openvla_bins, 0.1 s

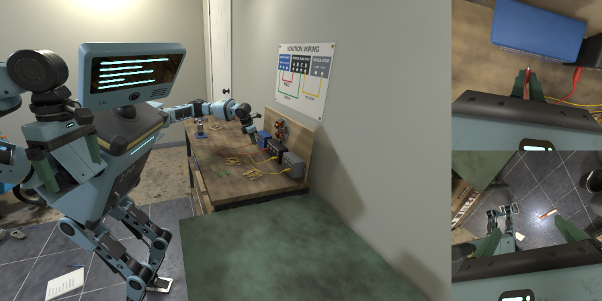R -329 44 482, 2 90 43, -20 42 -88, 110. L 168 -50 1304, 34 81 48, 27 41 -87, 11. Base. Camera 575, -1 -90 -43

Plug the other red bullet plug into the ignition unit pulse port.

128 128 128 128 128 128 255 132 126 129 128 128 128 0 128 128 128
